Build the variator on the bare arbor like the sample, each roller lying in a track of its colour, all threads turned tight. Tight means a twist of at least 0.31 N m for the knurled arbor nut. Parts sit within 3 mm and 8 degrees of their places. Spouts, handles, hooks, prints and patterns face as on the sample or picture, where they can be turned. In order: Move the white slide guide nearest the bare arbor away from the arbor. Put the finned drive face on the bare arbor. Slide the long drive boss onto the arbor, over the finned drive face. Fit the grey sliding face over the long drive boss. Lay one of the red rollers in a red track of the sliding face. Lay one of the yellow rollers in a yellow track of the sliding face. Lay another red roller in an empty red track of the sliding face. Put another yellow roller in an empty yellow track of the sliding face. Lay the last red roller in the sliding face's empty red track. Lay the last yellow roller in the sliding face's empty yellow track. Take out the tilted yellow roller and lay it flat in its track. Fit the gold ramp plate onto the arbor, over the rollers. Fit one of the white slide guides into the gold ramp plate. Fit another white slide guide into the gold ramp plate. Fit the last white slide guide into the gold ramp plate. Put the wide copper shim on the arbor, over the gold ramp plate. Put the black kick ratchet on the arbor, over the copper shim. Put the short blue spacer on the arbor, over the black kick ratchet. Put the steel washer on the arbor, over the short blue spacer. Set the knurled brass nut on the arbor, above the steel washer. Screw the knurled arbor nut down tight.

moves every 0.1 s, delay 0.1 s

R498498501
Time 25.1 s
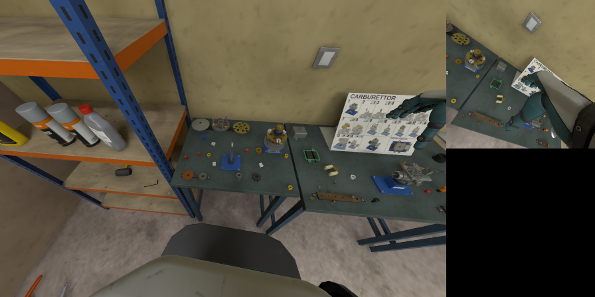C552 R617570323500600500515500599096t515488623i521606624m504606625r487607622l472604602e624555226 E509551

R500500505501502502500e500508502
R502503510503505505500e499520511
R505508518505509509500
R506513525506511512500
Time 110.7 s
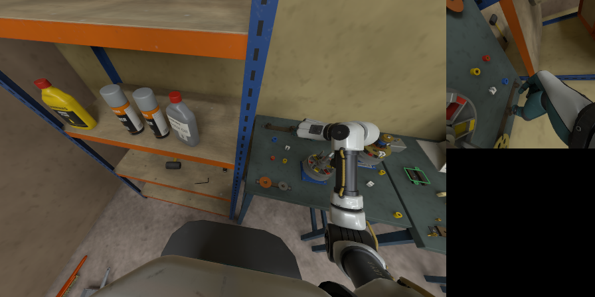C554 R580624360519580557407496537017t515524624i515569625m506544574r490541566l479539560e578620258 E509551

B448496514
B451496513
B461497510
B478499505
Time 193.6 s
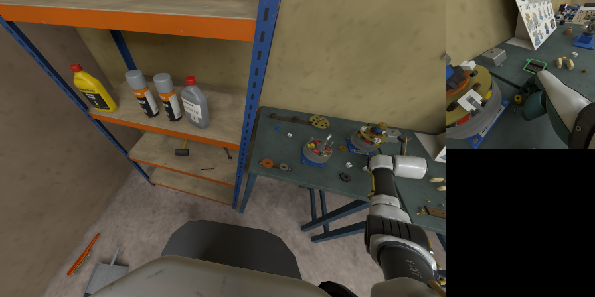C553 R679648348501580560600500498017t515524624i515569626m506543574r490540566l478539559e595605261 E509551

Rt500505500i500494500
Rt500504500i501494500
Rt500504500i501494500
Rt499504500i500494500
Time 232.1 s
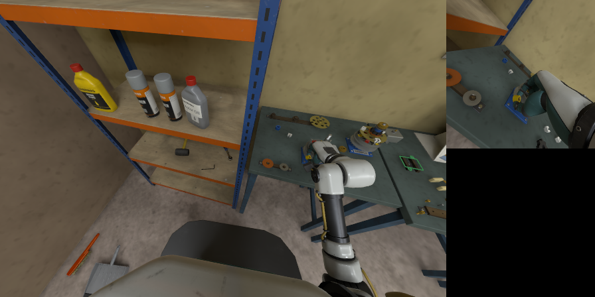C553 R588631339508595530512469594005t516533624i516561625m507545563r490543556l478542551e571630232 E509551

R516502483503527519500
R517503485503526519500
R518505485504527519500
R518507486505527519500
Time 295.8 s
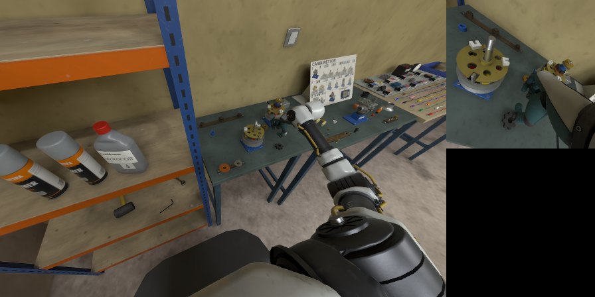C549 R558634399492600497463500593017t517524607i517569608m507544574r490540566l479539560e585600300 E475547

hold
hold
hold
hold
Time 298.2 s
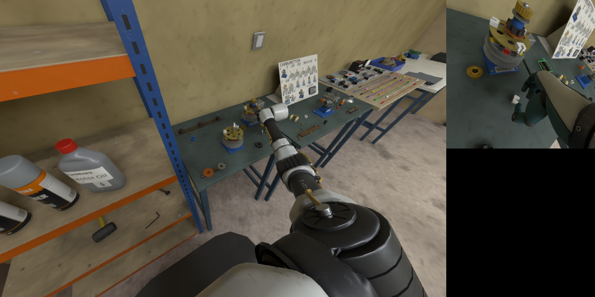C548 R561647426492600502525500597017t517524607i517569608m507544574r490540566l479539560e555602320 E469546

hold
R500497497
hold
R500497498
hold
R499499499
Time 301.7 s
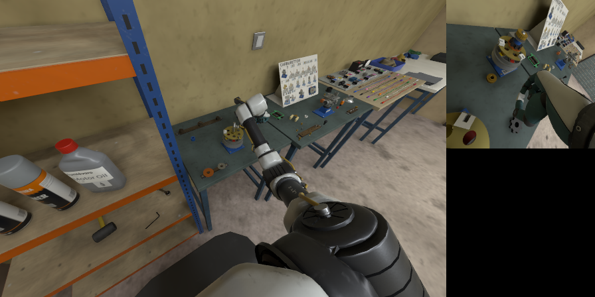C548 R540630412499600503557498582006t518531607i518561608m507544564r490541558l479540552e545610316 E469546

R455479456502522502500
R459486456501520503500i502492496r500502499l500501499
R464493458500518503500
R472500467500514503500
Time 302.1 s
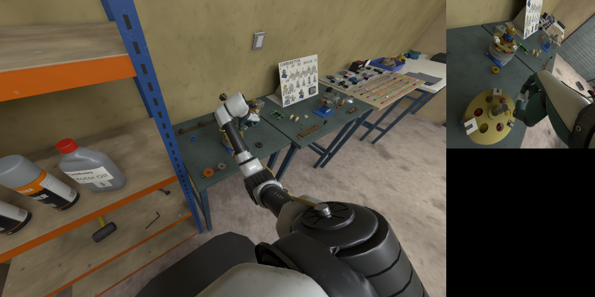C548 R525623397497600507577498563007t518531607i518561608m507545563r490542556l478541551e530616312 E469546

R481506477500509502500
R489508487499505501500
hold
R498500498
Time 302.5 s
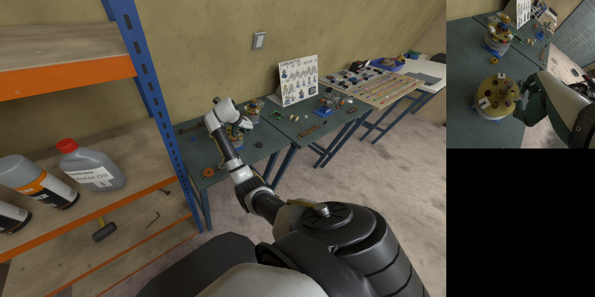C548 R518625389496600508584500554007t518531607i519561608m507545563r490543556l478542551e522619307 E469546

hold
hold
R499500498t502511494i502487492m500500501r499500501l500500501
R499502498500499499500t502518490i503481487
R499504498t503520488i504479485
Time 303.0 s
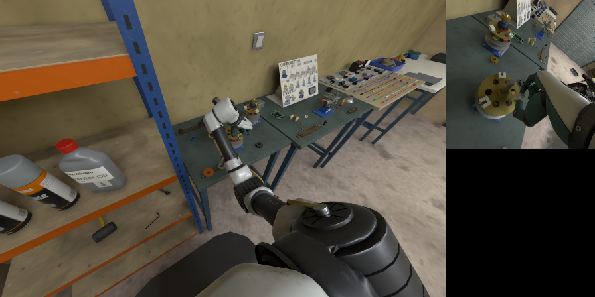C548 R518626389496600507584500554006t518531606i519561608m507545563r490543556l478542551e521619307 E469546

R500504499t502522488i504478485
R500503498m500500499r500500499
R501501497l501500499
R501501497t501522487
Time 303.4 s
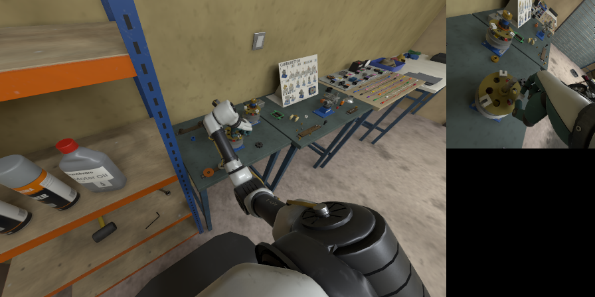C548 R518628389496600507584499555006t519531607i518560608m507545563r490543556l478542552e521620306 E469546

R500501498
R500502498
R499502499
hold
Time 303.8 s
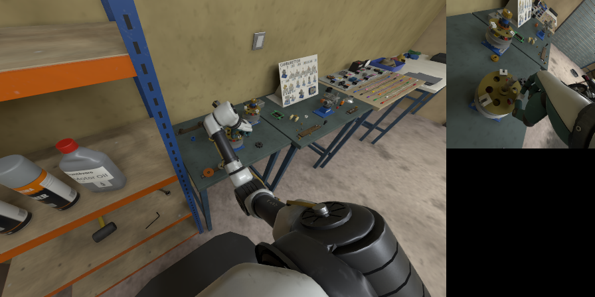C548 R518629389496600507584499555006t519531607i518560608m507545563r490543556l478542551e522620305 E469546

hold
R500499498
hold
hold
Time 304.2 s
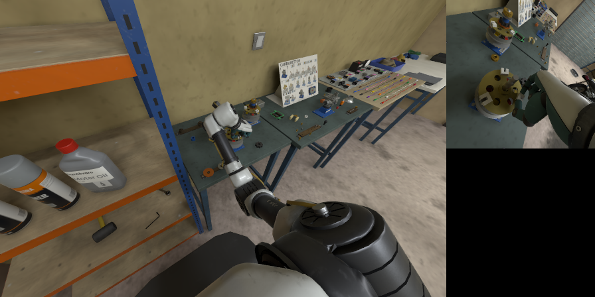C548 R518629389496600507584499555006t519531607i518560608m507545563r490543556l478542551e522620305 E469546

hold
R500501499500496499500
R501504499500493498500
R501505499500494498500
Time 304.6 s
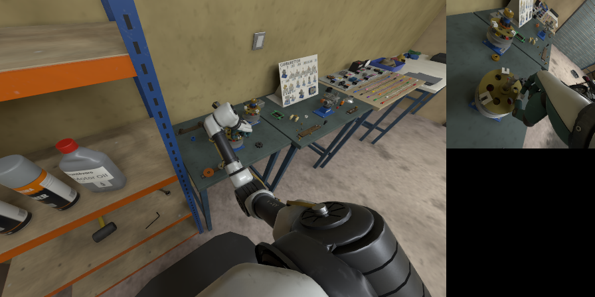C548 R518630389497600507582499557006t519531607i518560608m507545563r490543556l478542551e522621305 E469546

R501506499
R500505499499499500500
hold
R500500499
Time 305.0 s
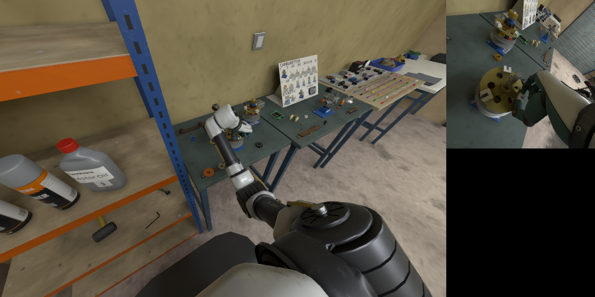C548 R518631389497600506580498560006t520531607i518560608m507545563r490543556l478542551e523622305 E469546

R500497499
hold
hold
hold
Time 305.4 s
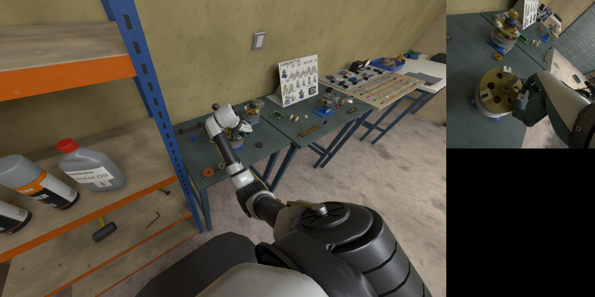C548 R518631389497600506580499561006t519531607i518560608m507545563r490543556l478542551e523621304 E469546

hold
R500498498501500500500t500514493i503486492
R500498498502500501500t500503499i501497499
Rt500498500i499502500
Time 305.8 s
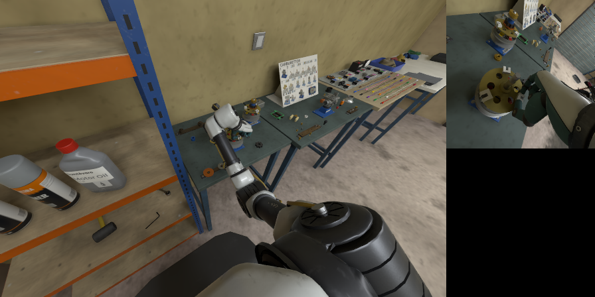C548 R518631389497600506580498561006t519531607i519560608m507545563r490543556l478542551e523621304 E469546

R499497499t500496500i499504500
R499492499t499493501i498508500m500499502r500499501l500499501
R499486499t498494500i499507499m500499506r500497503
R500482498t498498499i499504499m500498507r500498506l501498505
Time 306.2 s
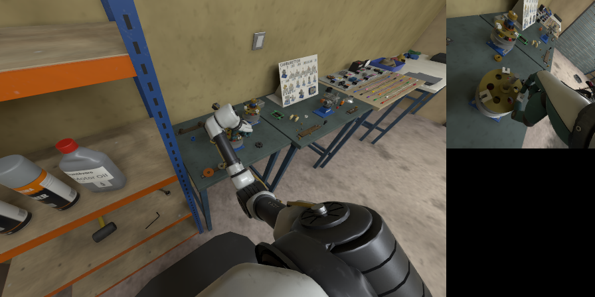C548 R518629389496600507580498561015t519526608i517566608m507544564r490542556l478541551e523622304 E469546

R501483498t499501499m500499507l501499504
R500489498m499500506r500500503l500499503
Ri500499500r500500502l501498503
R499498498r500500502l501499503
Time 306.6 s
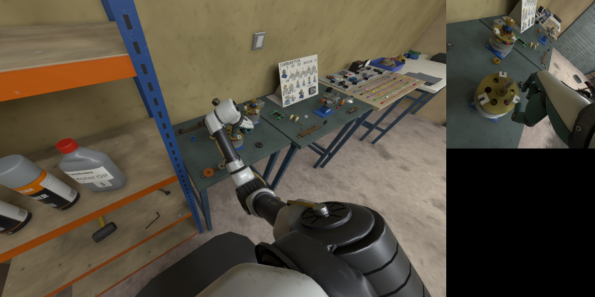C548 R519625389496600508580498561015t518525607i517569608m506543573r490540562l478540556e523620306 E469546

Rr500500502
Rr500500502
R500495500500497500500r500500502l500500501
R501491502500493500500r500500502l500500501
R501487506500485499500
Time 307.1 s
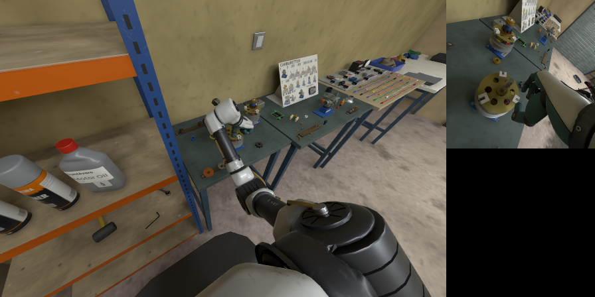C548 R518624389496600507579498561015t518526607i517568608m506543574r490540565l479539558e523620306 E469546

R501485510500477498500
R501485513499471498500
R501487513499469498500
R501489513498468498500
